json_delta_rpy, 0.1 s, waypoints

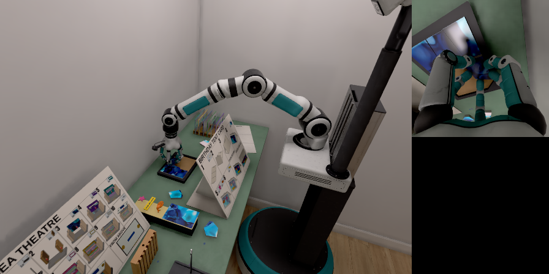R 694 219 37, 0 0 -100, 20 -98 0, 40, tips 0 -30 145, 21 -5 145, 17 18 144, -18 23 145, -25 -8 146. Base. Camera 195 1098 841, 28 -79 -55, -93 -37 4

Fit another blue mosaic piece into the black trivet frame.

{"arm": {"position": {"x": 0.2, "y": -0.2, "z": 0.0}, "grip": 0.44, "thumb": {"thumb_x": 0.0, "thumb_y": -13.1, "thumb_z": 2.0}, "index": {"index_x": 20.2, "index_y": -8.2, "index_z": 1.5}, "middle": {"middle_x": 8.0, "middle_y": 16.1, "middle_z": 2.9}, "ring": {"ring_x": -8.2, "ring_y": 11.4, "ring_z": 1.9}, "little": {"little_x": -16.4, "little_y": -5.2, "little_z": 1.5}}}
